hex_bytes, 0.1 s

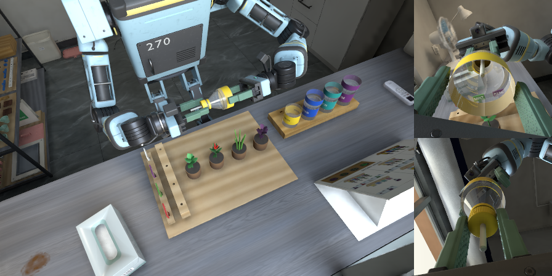R -54 551 514, 92 -1 40, -40 0 92, 32. L 23 551 549, -92 2 -40, -34 51 79, 75. Base. Camera 841, -6 81 58, 100 7 0

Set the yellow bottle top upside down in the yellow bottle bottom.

800800800800800800C0F800800800800800800581800800800
